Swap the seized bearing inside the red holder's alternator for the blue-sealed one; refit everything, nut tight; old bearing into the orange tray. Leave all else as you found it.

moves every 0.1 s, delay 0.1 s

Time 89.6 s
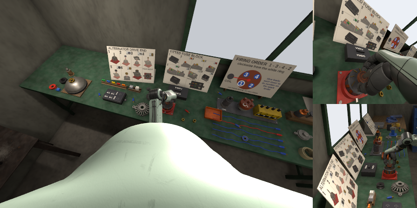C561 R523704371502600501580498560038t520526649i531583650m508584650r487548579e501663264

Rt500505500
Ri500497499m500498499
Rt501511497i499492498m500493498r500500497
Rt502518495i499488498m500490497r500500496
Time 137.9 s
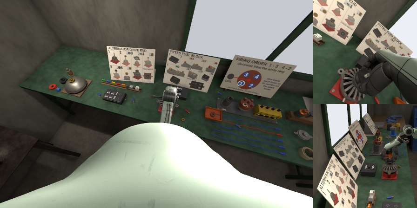C561 R523695371501600503527497596043t519525648i531585650m507588650r487551567e504664259

R500502500t500509499i499494499m501495499
R500501500t500499500i500499500m500499500
Ri500501500m500501500
hold
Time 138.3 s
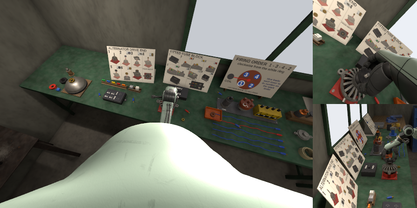C561 R523695372501600503527497596045t519523648i531586650m507588650r487551567e504664259

R500500500t501500500i500501500m500502500
Rt500499500i500501500m500502500
R500499500t500495500i500505500m500506500r500500501
Rt500491500i499512500m500509500r500498506
Rt500489500i499514499m500510500r500497508
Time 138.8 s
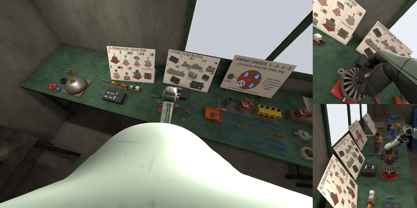C561 R523695371501600502527498596053t519520648i531590650m507593650r487551568e504663259

R500497500t500493500i500509500m501506500r500497508
R500488500i500503500r500499506
R501478500r500500504
R504471496i500499500r500501503
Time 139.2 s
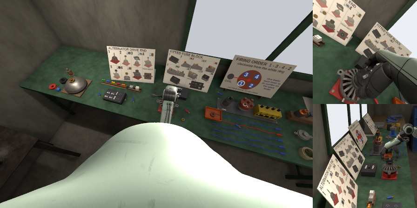C561 R523691371501600503527497596071t519511648i531601650m508600650r487548577e504663260

R510470491
R521481481
R531493472
R536499468
